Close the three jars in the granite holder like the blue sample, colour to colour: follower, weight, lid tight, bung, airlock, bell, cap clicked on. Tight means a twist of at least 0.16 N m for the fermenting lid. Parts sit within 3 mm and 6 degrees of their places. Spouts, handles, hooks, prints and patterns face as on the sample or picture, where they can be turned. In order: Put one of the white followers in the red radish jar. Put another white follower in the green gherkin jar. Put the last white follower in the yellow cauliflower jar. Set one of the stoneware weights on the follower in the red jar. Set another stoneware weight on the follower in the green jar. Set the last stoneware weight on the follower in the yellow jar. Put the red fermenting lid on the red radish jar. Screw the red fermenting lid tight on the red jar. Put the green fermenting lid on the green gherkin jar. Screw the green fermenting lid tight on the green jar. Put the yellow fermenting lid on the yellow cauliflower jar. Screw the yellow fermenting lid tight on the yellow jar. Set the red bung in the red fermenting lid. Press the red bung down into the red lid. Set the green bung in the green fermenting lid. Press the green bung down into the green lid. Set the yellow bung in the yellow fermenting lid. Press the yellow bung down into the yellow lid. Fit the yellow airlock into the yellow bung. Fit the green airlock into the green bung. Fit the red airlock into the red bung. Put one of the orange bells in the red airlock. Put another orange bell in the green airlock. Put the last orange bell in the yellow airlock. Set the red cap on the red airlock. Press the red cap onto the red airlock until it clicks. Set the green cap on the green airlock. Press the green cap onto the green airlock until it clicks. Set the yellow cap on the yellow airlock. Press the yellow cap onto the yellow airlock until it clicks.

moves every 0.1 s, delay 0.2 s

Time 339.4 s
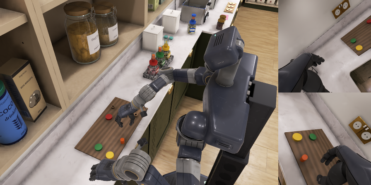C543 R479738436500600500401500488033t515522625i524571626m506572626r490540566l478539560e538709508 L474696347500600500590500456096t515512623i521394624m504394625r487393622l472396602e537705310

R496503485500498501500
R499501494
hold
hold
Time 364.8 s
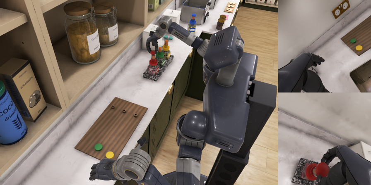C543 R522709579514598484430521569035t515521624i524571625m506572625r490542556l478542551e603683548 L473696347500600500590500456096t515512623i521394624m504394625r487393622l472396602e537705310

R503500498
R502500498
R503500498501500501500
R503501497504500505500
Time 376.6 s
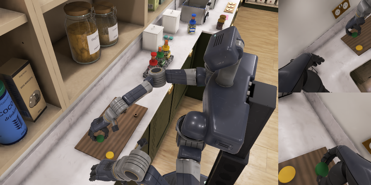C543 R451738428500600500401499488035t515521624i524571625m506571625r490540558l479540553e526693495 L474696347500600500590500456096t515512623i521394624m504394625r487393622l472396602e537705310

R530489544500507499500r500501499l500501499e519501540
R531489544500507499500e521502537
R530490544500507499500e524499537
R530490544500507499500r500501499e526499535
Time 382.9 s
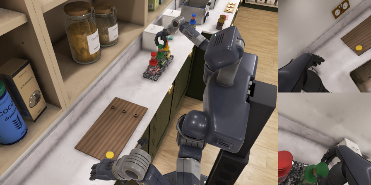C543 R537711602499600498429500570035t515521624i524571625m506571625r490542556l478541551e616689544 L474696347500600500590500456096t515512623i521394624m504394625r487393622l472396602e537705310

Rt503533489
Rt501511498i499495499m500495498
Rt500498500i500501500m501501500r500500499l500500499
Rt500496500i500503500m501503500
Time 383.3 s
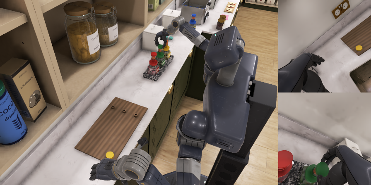C543 R537711602499600498429500570033t515522624i524571625m505571625r490542557l478541552e616689544 L474696347500600500590500456096t515512623i521394624m504394625r487393622l472396602e537705310

Rt500496500i500504500m500503500
R501495499501500499500t500496500i500504500m500504500
R501491499502500499500
R501490500i500502500m500503500r500499504l501499504
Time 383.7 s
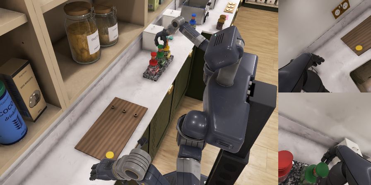C543 R537710602499600499429500570042t515517624i524575625m506575625r490542556l478541551e616689544 L474696347500600500590500456096t515512623i521394624m504394625r487393622l472396602e537705310

R501490500t500505500i500496500m500495500r500498510l501498509
Rt500513500i500488500m500488500
Ri500488500m500488500l500499504
R501499499t500511500i500489500
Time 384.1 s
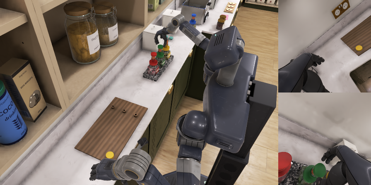C543 R537707603500600500429500570040t515519624i524574625m506574626r490540563l479539557e616687545 L474696347500600500590500456096t515512623i521394624m504394625r487393622l472396602e537705310

Rt500503500m500494500
Rt500503500i500497500
Rt501502499i500498499m500498499
Rt502514496i499493498m500494497r500501498l501500498
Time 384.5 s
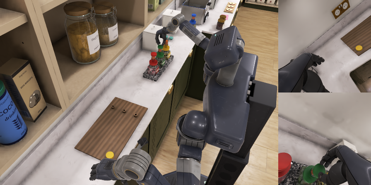C543 R537706603500600500429500570016t515530624i524561626m506562626r490540566l478539559e616687545 L474696347500600500590500456096t515512623i521394624m504394625r487393622l472396602e537705310

Rt500503499i500498499m500498499r499500500l501500500
Rt501509497i499496498m500495498r500500498l500500499
Rt499494502i500504501m500503501r500500501l500500501
R501501499m500503502
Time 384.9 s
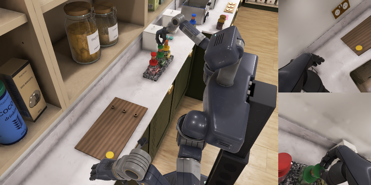C543 R537706603500600500429500570004t516538622i523557624m506558624r490540565l479539559e616687545 L474696347500600500590500456096t515512623i521394624m504394625r487393622l472396602e537705310

R501504499
R501506500
R501507500
R501510499
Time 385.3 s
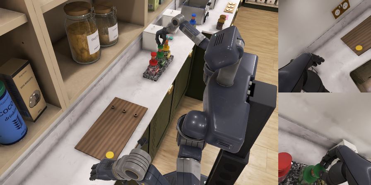C543 R537708602500600500429500570012t515533624i523560625m506561626r490540566l479539559e616688545 L474696347500600500590500456096t515512623i521394624m504394625r487393622l472396602e537705310

R501516499
R501521500
R501524501t500500501i501501501m501501501
R501524501t501503500i500499500m500499500
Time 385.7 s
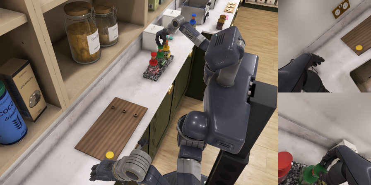C543 R537709602498600502429498570012t515533624i523560625m506560625r490540566l479539559e616689544 L474696346500600500590500456096t515512623i521394624m504394625r487393622l472396602e537705310

Rt501508498i500496499m500495498r500500498l500500498
Rt502514496i499492498m500492497r500500497l501500497
Rt502511497i499493498m500495498r500500497
R500523502r500500498
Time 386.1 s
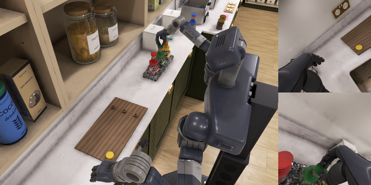C543 R538709602498600502429497570010t515535623i524562625m506558624r490540565l479539558e616690544 L474696346500600500590500456096t515512623i521394624m504394625r487393622l472396602e537705310

R503516500t500499500i500498500m500502501
R505507499t499491503i501503502m500506502r500500502l500500501e501494501
R504491499t499487503i501506502m500508502l500500503
R502475496t499487503i501508502m500508502
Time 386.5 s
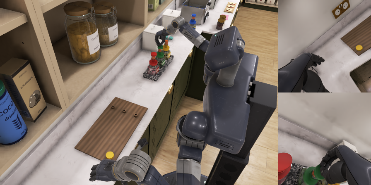C543 R536709603498600502429497570000t516543621i523557623m506555623r490540563l479539556e616689544 L474696347500600500590500456096t515512623i521394624m504394625r487393622l472396602e537705310

R496468485500498499500t499483501i500514500m500514501r500500502
R490475470500495499500t500480500i500518500m500518500l500500501
R485491458500494500500t500485500m500515500e503500499
R483505452500493500500e505506498
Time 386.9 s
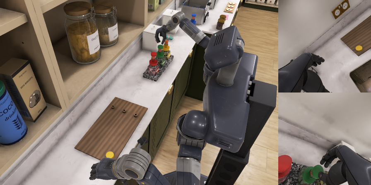C543 R536700598500600500427500569029t515525624i524570625m506569625r490540566l479539559e615683545 L474696348500600500590500456096t515512623i521394624m504394625r487393622l472396602e537705310

R482512451499492500500t500497500e503511498
R482513451499492500500e499511499
R482512451500493500500e495510500
R482512450500493500500e491508501
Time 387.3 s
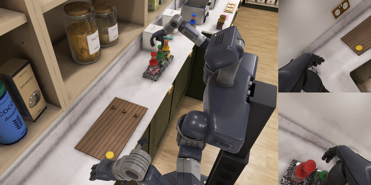C543 R528702577500600500420500560052t515513624i524580625m506581625r490540566l479539560e616687545 L474696347500600500590500456096t515512623i521394624m504394625r487393622l472396602e537705310

R482511450499492500500e490508501
R482511451499492500500e487506502
R482512451500493500500e485503503
R482512451500493500500
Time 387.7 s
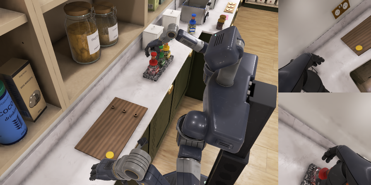C543 R519707555500600500414500550052t515513624i524580625m506581625r490540566l479539560e612690545 L474696347500600500590500456096t515512623i521394624m504394625r487393622l472396602e537705310

R482511451499492500500
R482512451499492500500
R482512450500493500500e472502502
R482511451500493501500e471500501
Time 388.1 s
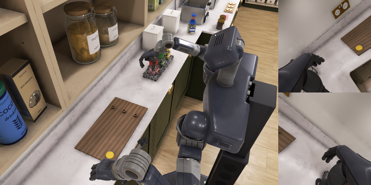C543 R510713533500600500408500540052t515513624i524580625m506581625r490540566l479539560e602692546 L474696347500600500590500456096t515512623i521394624m504394625r487393622l472396602e537705310

R482511451500492501500e467500499
R482512451500492500500e463501497
R482512451499493500500e460501494
R482512451499493500500e459502491
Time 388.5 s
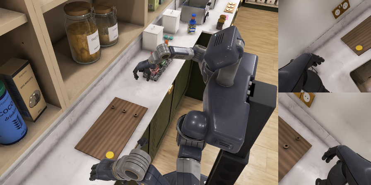C543 R502718511500600500404500529052t515513624i524580625m506581625r490540566l479539560e586692546 L474696347500600500590500456096t515512623i521394624m504394625r487393622l472396602e537705310

R483511451500492500500e458502488
R483511451500492501500e459502485
R482511451500493501500e459502482
R482512451500493500500e459501479
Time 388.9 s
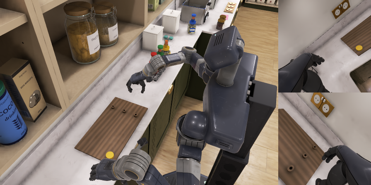C543 R493724489500600500402500518052t515513624i524580625m506581625r490540566l479539560e568692541 L474696347500600500590500456096t515512623i521394624m504394625r487393622l472396602e537705310

R483512452500493500500
R483511452500492501500
R483511452499492501500e466503470
R483511452499493500500e468501469
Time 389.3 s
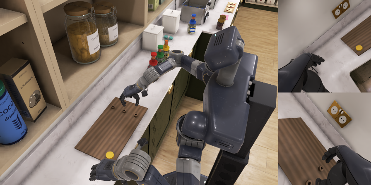C543 R483730464500600500400500505052t515513624i524580625m506581625r490540566l479539560e550693530 L474696347500600500590500456096t515512623i521394624m504394625r487393622l472396602e537705310

R482511452500493500500e470501467
R482511452500492501500e473502465
R483512452500492501500e476503463
R483512451499493501500e478502461
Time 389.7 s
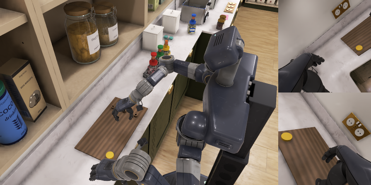C543 R476734445501600500400501495052t515513624i524580625m506581625r490540566l479539560e536694515 L474696347500600500590500456096t515512623i521394624m504394625r487393622l472396602e537705310

R483511452499493501500e481501461
R483510453500493501500e483501458
R483510456500493501500e487501460
R485509461499494501500e490500463
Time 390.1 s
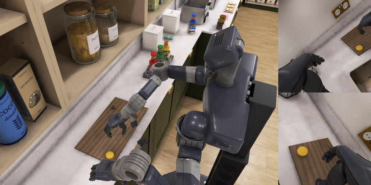C543 R467740423500600500401500483052t515513624i524580625m506581625r490540566l479539560e527694496 L474696347500600500590500456096t515512623i521394624m504394625r487393622l472396602e537705310

R490506472499496500500
R495503484499497500500
R498500494
hold
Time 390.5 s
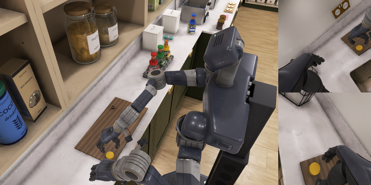C543 R461744407501600500403501475052t515513624i524580625m506581625r490540566l479539560e524694484 L474696347500600500590500456096t515512623i521394624m504394625r487393622l472396602e537705310

R501499501500500501500
hold
R502500500
R502505501
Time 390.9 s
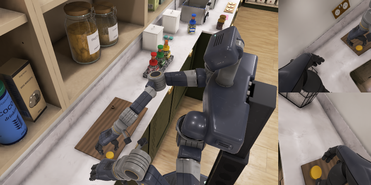C543 R461744407500600500403500475052t515513624i524580625m506581625r490540566l479539560e524694484 L474696347500600500590500456096t515512623i521394624m504394625r487393622l472396602e537705310

R502510501
R501517502
R502522502
R502519501
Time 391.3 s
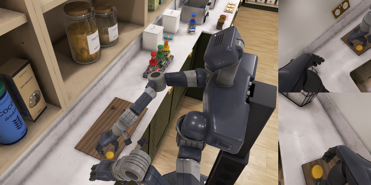C543 R461747407500600500403500475052t515513624i524580625m506581625r490540566l479539560e524697484 L474696347500600500590500456096t515512623i521394624m504394625r487393622l472396602e537705310

R501511501t500505500i500496500m500496500
R501504500t500506500i500495500m500495500
Ri500495500m500495500
Rt500504500i500495500m500495500
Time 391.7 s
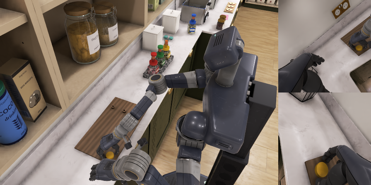C543 R461755407500600500403500475048t515515624i524578625m506579625r490540566l479539560e525700483 L474696347500600500590500456096t515512623i521394624m504394625r487393622l472396602e537705310

Rt500504500i500495500m500495500
Ri500495500m500495500
Rt500499500i500495500m500498500
Rt500503499i500499499m500499499
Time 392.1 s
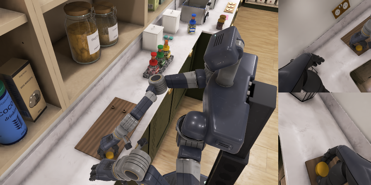C543 R461755407500600500403500475038t515520624i524572625m506573625r490540566l479539560e525700483 L474696347500600500590500456096t515512623i521394624m504394625r487393622l472396602e537705310

Rt501509499i499498500m500497499r500500498l500500498
Rr500500497l501500497
Ri500497499m500496499
Rt500508499i500495499m500495499r500500497l501500497
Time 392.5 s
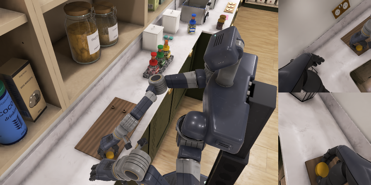C543 R461755407500600500403500475036t515521624i524572626m506572625r490540565l479539559e525700483 L474696347500600500590500456096t515512623i521394624m504394625r487393622l472396602e537705310

Rr500500497
R502500501r500500497l500500498
R502500502r500500497l500500498
hold
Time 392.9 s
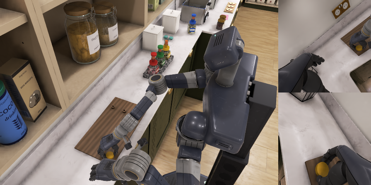C543 R461755407500600500403500475035t515521624i524571625m506572625r491540561l479539555e525700483 L474696347500600500590500456096t515512623i521394624m504394625r487393622l472396602e537705310

Rr500501498l500501498
hold
hold
R502493501r499501499l500501499
R503486503e498491504
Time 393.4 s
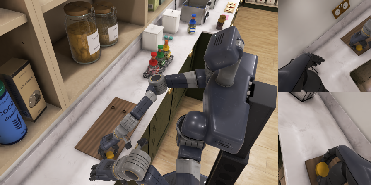C543 R461755407500600500403500475035t515521624i524571625m506572625r491541558l479540553e525700484 L474696347500600500590500456096t515512623i521394624m504394625r487393622l472396602e537705310

R509480512500502500500
R517478523500505500500r500501499l500501499
R525481535500507500500
R529486542500508500500t501510498m500495498r500501499e512499539
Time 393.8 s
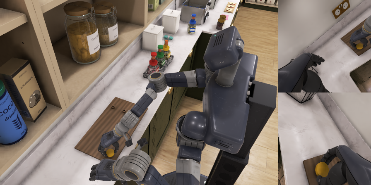C543 R463748411500600500403500477035t515521624i524571625m506572625r490541557l478541552e526697490 L473696347500600500590500456096t515512623i521394624m504394625r487393622l472396602e537705310

R531489544500508500500t501512498i499495499m500494498r500501499e515498540
R531489544500508500500e518500539
R531489544500508499500e521501537
R531489545500508499500e524500536
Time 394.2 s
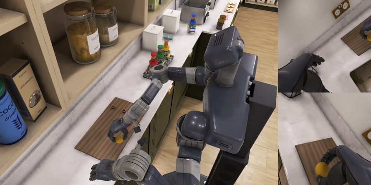C543 R476742429499600500401499489035t515521624i524571625m506571625r490543556l478542551e533697508 L474696347500600500590500456096t515512623i521394624m504394625r487393622l472396602e537705310

R531489545500508499500e526499534
R531489544501508499500e528499533
R531489544501509500500e531499532
R531489545500509500500e535498530
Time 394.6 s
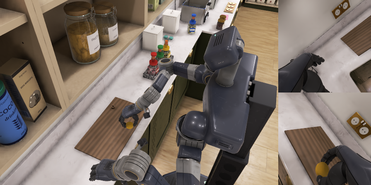C543 R489737448499600499400499501035t515521624i524571625m506571625r490543556l478542551e545697524 L474696347500600500590500456096t515512623i521394624m504394625r487393622l472396602e537705310

R530489545500508499500e540498531
R529488546500508499500e543497527
R528488546501508499500e545497524
R527489546501508499500e550498522
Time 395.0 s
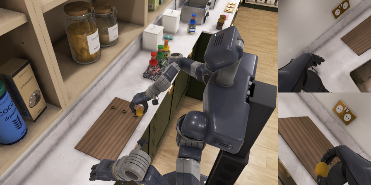C543 R502732468499600499401499514035t515521624i524571625m506571625r490543556l478542551e563697537 L474696347500600500590500456096t515512623i521394624m504394625r487393622l472396602e537705310

R526489547500509500500e555497518
R525489547500509500500
R524489547500508499500
R523489548500508499500
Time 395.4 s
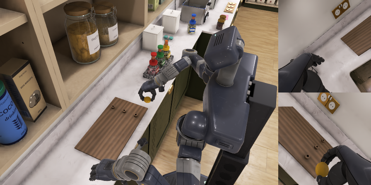C543 R514727489499600500404499528035t515521624i524571625m506571625r490543556l478542551e587696545 L474696347500600500590500456096t515512623i521394624m504394625r487393622l472396602e537705310

R522489549500508500500e556498497
R521489549500508500500e550497493
R519488549501508500500e543499491
R518489549501508500500e536499490
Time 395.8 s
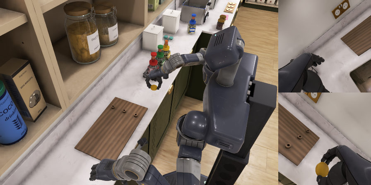C543 R524723511500600499408500539035t515521624i524571625m506571625r490543556l478542551e612696544 L474696347500600500590500456096t515512623i521394624m504394625r487393622l472396602e537705310

R518489550500509500500e532498490
R517488551500509500500e525498491
R515488551500508500500e518496493
R515489550500508500500e514496494
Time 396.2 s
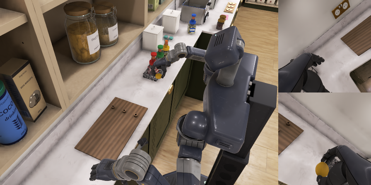C543 R531717533499600500414500551035t515521624i524571625m506571625r490543556l478542551e626695539 L474696347500600500590500456096t515512623i521394624m504394625r487393622l472396602e537705310

R514489550501508500500e510495496
R512489551501508500500e503492500
R511489551500508500500e500492502
R511489551500508500500e498493503
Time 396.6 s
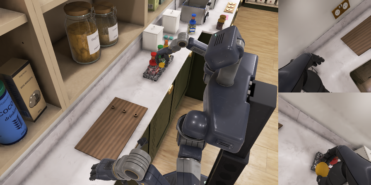C543 R537713556500600500421500561035t515521624i524571625m506571625r490543556l478542551e631693538 L474696347500600500590500456096t515512623i521394624m504394625r487393622l472396602e537705310

R511489551501509500500e494489505
R511489551501509500500e492489506
R510488551501508500500e489489507
R510489551501508500500e489486507
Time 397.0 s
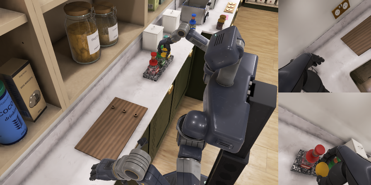C543 R543707582500600499431500572035t515521624i524571625m506571625r490543556l478542551e628689540 L474696347500600500590500456096t515512623i521394624m504394625r487393622l472396602e537705310

R510489551501508500500
R510489551501508500500
R510489550501508500500
R510490549501508500500
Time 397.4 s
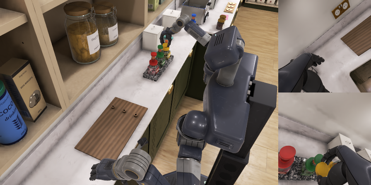C543 R546703603500600499438500579035t515521624i524571625m506571625r490543556l478542551e621682544 L474696347500600500590500456096t515512623i521394624m504394625r487393622l472396602e537705310

R509498545501507500500e476487507
R508506537501506500500e480491505
R505511521501504500500
R501513507
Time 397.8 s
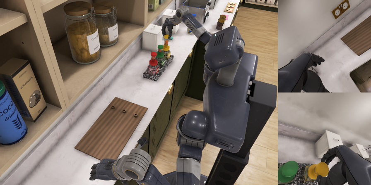C543 R551702625500600499449501586035t515521624i524571625m506571625r490543556l478542551e611677547 L474696347500600500590500456096t515512623i521394624m504394625r487393622l472396602e537705310

R501509500
hold
hold
hold
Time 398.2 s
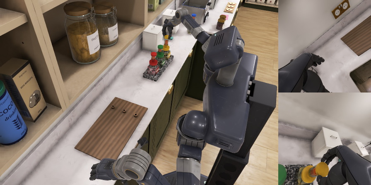C543 R551706627500600500450500586035t515521624i524571625m506571625r490543556l478542551e610679547 L474696347500600500590500456096t515512623i521394624m504394625r487393622l472396602e537705310

hold
hold
R500499498
hold
hold
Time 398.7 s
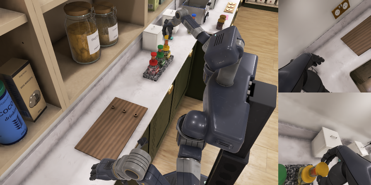C543 R551706627500600500450500586035t515521624i524571625m506571625r490543556l478542551e610679547 L474696347500600500590500456096t515512623i521394624m504394625r487393622l472396602e537705310

hold
R498503502494500498500
R496506504488500496500
R495505503488500495500
R497505502490500495500
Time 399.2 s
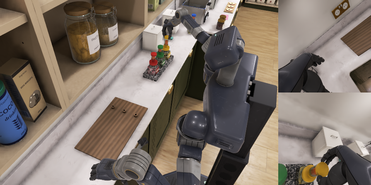C543 R550707628503600491450510586035t515521624i524571625m506571625r490543556l478542551e602675548 L474696347500600500590500456096t515512623i521394624m504394625r487393622l472396602e537705310

R500504500493500496500
R502502498
R503501498
R504501498m500495500
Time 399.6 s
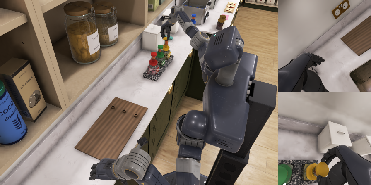C543 R549709628508598480450522584035t515521624i524571625m506571625r490543556l478542551e588669547 L473696347500600500590500456096t515512623i521394624m504394625r487393622l472396602e537705310

R503501498
R502500497
R502500497503500501500
R503500497507500504500
